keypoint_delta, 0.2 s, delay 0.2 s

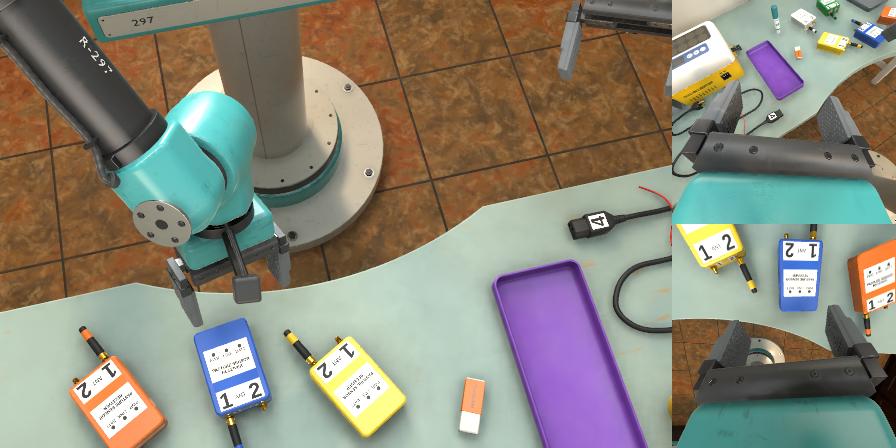R -111 781 235, 6 89 -46, -86 -19 -48, 94. L 289 653 427, -25 37 -89, -89 28 37, 94. Camera 883, 0 93 37, 100 0 0

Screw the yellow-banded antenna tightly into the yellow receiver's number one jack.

R560516440536485533552515501 L500500500500500500500500500
